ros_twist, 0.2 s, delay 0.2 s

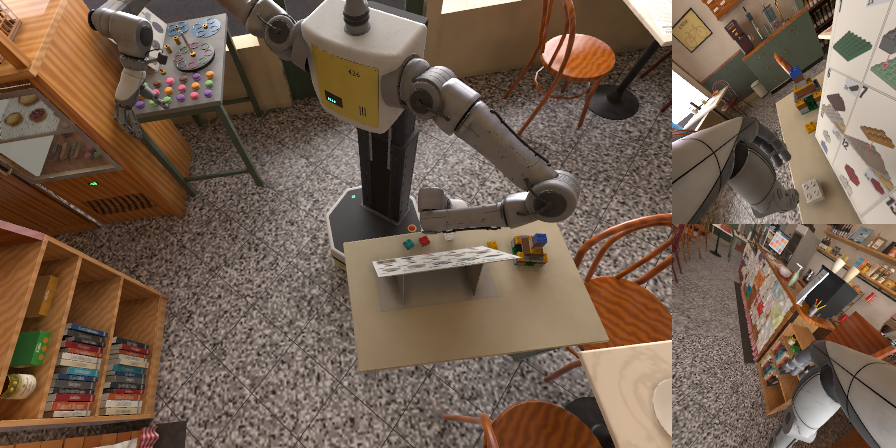R 503 -439 555, 0 0 -100, 100 0 0, 104, tips 9 -10 133, 25 112 135, 6 113 135, -11 113 131. L 112 417 114, 0 0 -100, 76 -65 0, 39, tips 14 -23 134, 25 -78 135, 7 -79 135, -11 -44 71. Base. Camera 750 503 1268, -32 -34 -88, -57 81 -11

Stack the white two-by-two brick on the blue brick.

right_twist: {linear: {x: 0.000, y: 0.000, z: 0.000}, angular: {x: 0.00, y: 0.00, z: 0.00}}
right_gripper: {position: 0.104}
right_thumb: {thumb_x: 0.000, thumb_y: 0.000, thumb_z: 0.000}
right_index: {index_x: 0.000, index_y: 0.000, index_z: 0.000}
right_middle: {middle_x: 0.000, middle_y: 0.000, middle_z: 0.000}
right_ring: {ring_x: 0.000, ring_y: 0.000, ring_z: 0.000}
left_twist: {linear: {x: 0.002, y: -0.002, z: -0.082}, angular: {x: 0.00, y: 0.00, z: -0.10}}
left_gripper: {position: 0.039}
left_thumb: {thumb_x: 0.000, thumb_y: 0.000, thumb_z: 0.000}
left_index: {index_x: 0.000, index_y: 0.000, index_z: 0.000}
left_middle: {middle_x: 0.000, middle_y: 0.000, middle_z: 0.000}
left_ring: {ring_x: 0.000, ring_y: 0.000, ring_z: 0.000}
cmd_vel: {linear: {x: 0.000, y: 0.000}, angular: {z: 0.00}}
